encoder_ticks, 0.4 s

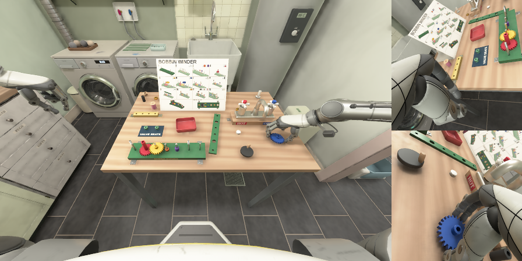R joints 82 94 -104 118 118 -28 -38, 529 -396 20, 0 0 -100, 56 83 0, 61, tips 12 11 134, 26 89 135, 6 89 135, -11 43 71. L joints 20 101 -9 102 127 -68 -42, 518 508 202, 0 -1 -100, -58 82 -1, 5, tips 16 -36 134, 17 -66 135, 7 -47 80, -11 -44 71. Torso joints 635. Base. Head 0 48. Camera 133 0 511, 67 0 -75, 0 -100 0
2984,3122,868,3391,3387,1734,1614,61,12,11,134,26,89,135,6,89,135,-11,43,71,2277,3196,1941,3209,3496,1270,1571,5,16,-36,134,17,-66,135,7,-47,80,-11,-44,71,635,0,0,2048,2048,2594

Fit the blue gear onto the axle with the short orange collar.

2985,3124,869,3391,3390,1732,1613,44,13,22,133,25,83,135,6,84,134,-11,43,68,2276,3196,1941,3209,3497,1270,1571,5,16,-36,134,17,-66,135,7,-47,80,-11,-44,71,635,0,0,2048,2047,2594
